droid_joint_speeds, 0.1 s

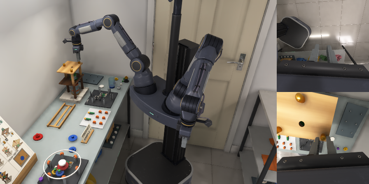R joints 64 26 2 66 -10 70 -24, 274 -686 302, 0 0 -100, -60 -80 0, 19. L joints 21 3 -12 107 -19 59 95, 321 440 326, 0 0 -100, 86 50 0, 22. Torso joints 583. Base. Camera 1022 936 1165, -53 -64 -56, -77 63 2

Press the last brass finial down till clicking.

[0.00, 0.00, 0.00, -0.01, 0.00, 0.01, 0.00, 0.75, 0.00, 0.00, 0.00, 0.00, 0.00, -0.01, 0.00, 0.80, 0.002, 0.000, 0.000, 0.00]
